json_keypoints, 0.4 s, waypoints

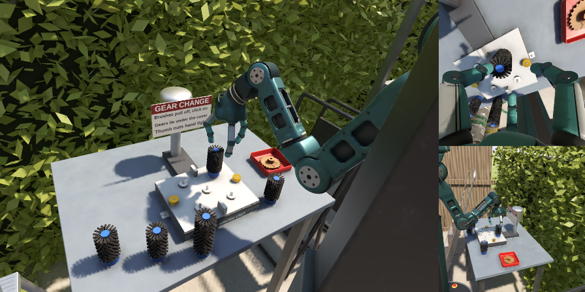R 254 368 177, 0 1 -100, -6 -100 -1, 76, tips 0 -46 152, 40 23 152, -40 23 152. Base. Camera -390 206 624, 79 22 -57, 33 -94 10
{"arm": {"points": [254.8, 366.8, 296.9, 257.3, 415.3, 177.2, 251.2, 319.9, 176.6], "thumb": [0.0, -46.2, 152.1], "index": [39.7, 22.9, 151.9], "middle": [-40.0, 23.1, 152.1]}, "base": [0.0, 0.0, 0.000]}

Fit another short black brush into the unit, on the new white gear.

{"arm": {"points": [262.4, 214.2, 285.7, 265.3, 262.0, 165.7, 259.1, 166.4, 165.8], "thumb": [0.0, -45.9, 152.2], "index": [39.6, 23.5, 151.7], "middle": [-40.6, 23.1, 152.0]}}
